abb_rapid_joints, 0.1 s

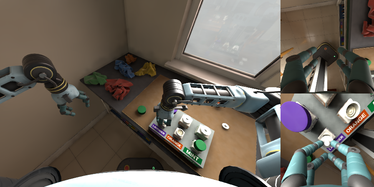R joints 78 46 -87 131 -100 91 83, 335 -112 115, 0 0 -100, -100 -2 0, 16, tips 19 -17 131, 19 16 131, -19 8 130, -19 -4 131. L joints 81 81 -73 130 -86 97 1, 364 296 193, 0 0 -100, 68 -73 1, 51, tips 19 34 131, 19 -34 131, -19 -34 131, -19 34 131. Torso joints 639. Base. Head 0 51. Camera 129 1 583, 63 0 -78, 0 -100 0
T_ROB_R: MoveAbsJ [78.0,46.0,-86.9,131.1,-100.0,91.0,83.4], vmax, fine, tool0;
T_ROB_R: g_MoveTo 16.4;
T_ROB_R: Set_thumb [18.6,-16.7,130.5];
T_ROB_R: Set_index [18.6,15.8,131.1];
T_ROB_R: Set_middle [-18.6,7.6,130.4];
T_ROB_R: Set_ring [-18.6,-4.2,130.5];
T_ROB_L: MoveAbsJ [81.2,81.3,-73.1,129.5,-86.0,96.7,1.1], vmax, fine, tool0;
T_ROB_L: g_MoveTo 51.4;
T_ROB_L: Set_thumb [18.6,33.5,131.0];
T_ROB_L: Set_index [18.6,-34.1,131.3];
T_ROB_L: Set_middle [-18.6,-33.9,131.4];
T_ROB_L: Set_ring [-18.6,33.8,131.1];
Set_torso [638.6];
Set_base [0.0,0.0,0.0];
Set_head [-0.1,50.9];

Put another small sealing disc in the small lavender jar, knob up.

T_ROB_R: MoveAbsJ [77.9,46.1,-87.1,130.9,-100.2,90.8,83.2], vmax, fine, tool0;
T_ROB_R: g_MoveTo 1.4;
T_ROB_R: Set_thumb [18.5,-9.6,128.1];
T_ROB_R: Set_index [18.6,4.1,127.0];
T_ROB_R: Set_middle [-18.6,-0.9,126.6];
T_ROB_R: Set_ring [-18.6,5.0,126.1];
T_ROB_L: g_MoveTo 51.5;
T_ROB_L: Set_thumb [19.1,33.4,130.8];
T_ROB_L: Set_index [18.6,-34.0,131.4];
T_ROB_L: Set_middle [-18.6,-33.8,131.5];
T_ROB_L: Set_ring [-18.6,33.7,131.2];
